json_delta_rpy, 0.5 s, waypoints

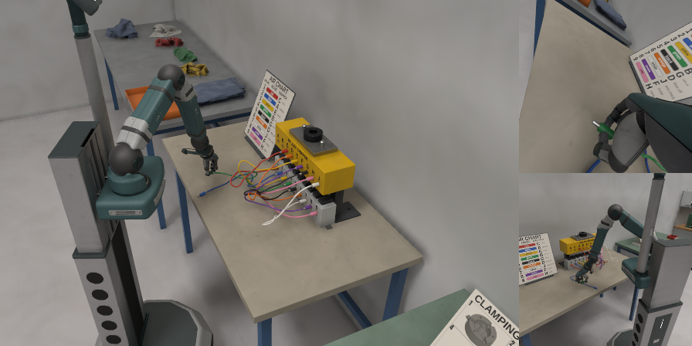R 288 434 867, -2 -18 -98, 39 90 -17, 1, tips 18 34 105, 18 57 108, 7 45 63. Base. Camera 516 -1315 2060, 0 83 -56, 100 0 -1

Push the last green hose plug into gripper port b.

{"arm": {"position": {"x": -56.8, "y": -20.4, "z": -40.3}, "rotation": {"roll": -3.1, "pitch": -0.5, "yaw": 9.4}, "grip": 0.00, "thumb": {"thumb_x": 1.2, "thumb_y": 9.2, "thumb_z": -4.1}, "index": {"index_x": 2.0, "index_y": -11.0, "index_z": -7.0}, "middle": {"middle_x": 0.0, "middle_y": 1.0, "middle_z": -2.0}}}
